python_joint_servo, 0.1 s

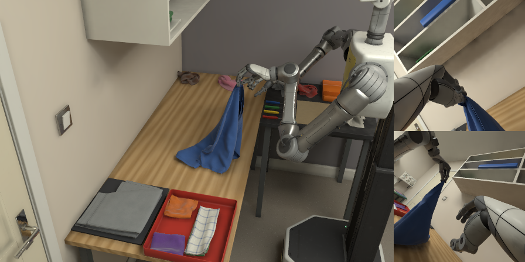R joints 13 78 -58 115 55 35 0, 534 -298 244, 56 60 -58, 39 43 82, 49, tips 13 18 134, 25 83 135, 6 83 135, -12 83 131. L joints 35 8 -52 124 -37 -94 51, 579 -4 422, 67 0 -74, -74 0 -67, 0, tips 18 -46 135, 27 -56 136, 8 -54 135, -11 -51 132. Torso joints 858. Base. Camera 377 1663 1195, 20 -83 -53, -97 -24 0
right.servo_j([0.226, 1.367, -1.013, 2.009, 0.955, 0.616, 0.008])
right.gripper.move(0.049)
right.move_thumb(0.013, 0.018, 0.134)
right.move_index(0.025, 0.083, 0.135)
right.move_middle(0.006, 0.083, 0.135)
right.move_ring(-0.012, 0.083, 0.131)
left.servo_j([0.605, 0.138, -0.908, 2.166, -0.639, -1.643, 0.887])
left.gripper.move(0.000)
left.move_thumb(0.018, -0.046, 0.135)
left.move_index(0.027, -0.056, 0.136)
left.move_middle(0.008, -0.054, 0.135)
left.move_ring(-0.011, -0.051, 0.132)
torso.move(0.858)
base.move(0.000, 0.000, 0.000)

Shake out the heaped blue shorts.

right.servo_j([0.227, 1.367, -1.016, 2.005, 0.952, 0.618, 0.011])
left.servo_j([0.606, 0.132, -0.908, 2.171, -0.632, -1.652, 0.879])
left.move_thumb(0.024, -0.092, 0.108)
left.move_index(0.018, -0.029, 0.122)
left.move_middle(0.006, -0.041, 0.128)
left.move_ring(-0.011, -0.051, 0.131)
